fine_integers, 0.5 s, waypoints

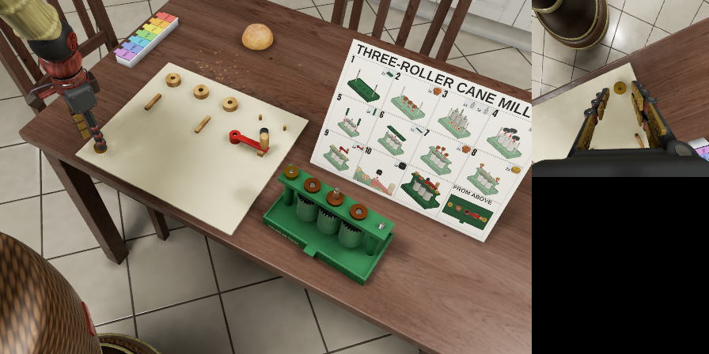R 317 429 58, 0 0 -100, -23 97 0, 46. Camera 356 -373 898, 26 51 -82, 90 -44 1
31678,42904,5760,3586,-31203,-39,4564

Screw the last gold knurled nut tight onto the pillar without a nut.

31875,42823,3406,3546,-31208,-101,1765
